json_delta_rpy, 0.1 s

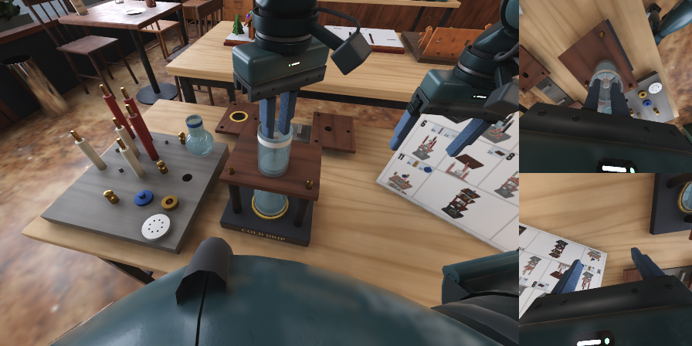R 327 -358 921, -1 1 -100, 34 94 1, 88. L 366 -91 968, 1 0 -100, -34 94 0, 20. Base. Head -11 49. Camera 106 -15 1173, 64 -12 -76, -19 -98 0

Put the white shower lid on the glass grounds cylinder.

{"left": {"position": {"x": 0.4, "y": 2.1, "z": 14.0}}}
